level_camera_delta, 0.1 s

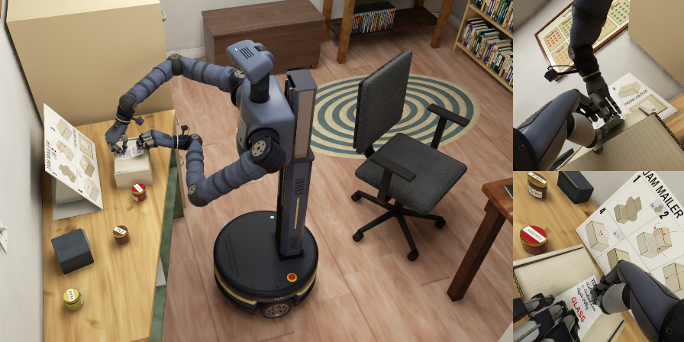R -547 1409 1572, 10 99 9, -73 13 -67, 0, tips 14 39 124, 21 47 125, 4 49 124, -13 51 122, -28 53 110. L -469 1393 1594, -87 46 -17, 45 89 9, 17, tips 15 -31 124, 21 -62 125, 3 -63 125, -12 -60 121, -28 -62 109. Base. Camera 1513, 1 69 72, 100 -1 0

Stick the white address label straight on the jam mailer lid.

R501504501500500499500t501504499i500502501m500501501r500500500l500500500 L500500500500500500508t500506500i500499500m500498501r499496501l500495500 B500500500
